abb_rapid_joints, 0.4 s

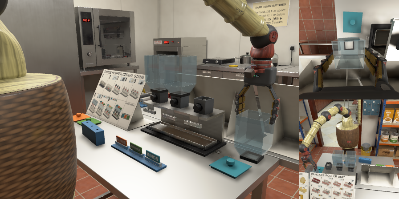R joints 37 61 25 37 0 58 -24, 667 -481 163, -1 0 -100, 22 98 0, 99. Torso joints 394. Base. Camera -208 -598 435, 81 53 -24, 54 -84 -2
MoveAbsJ [37.1,60.6,25.0,36.6,-0.1,57.9,-24.4], vmax, fine, tool0;
g_MoveTo 99.4;
Set_torso [394.4];
Set_base [0.0,0.0,0.0];

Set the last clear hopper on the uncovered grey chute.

MoveAbsJ [36.9,58.1,25.4,38.2,-0.1,58.4,-23.9], vmax, fine, tool0;
g_MoveTo 89.5;
Set_base [0.0,-0.1,0.0];
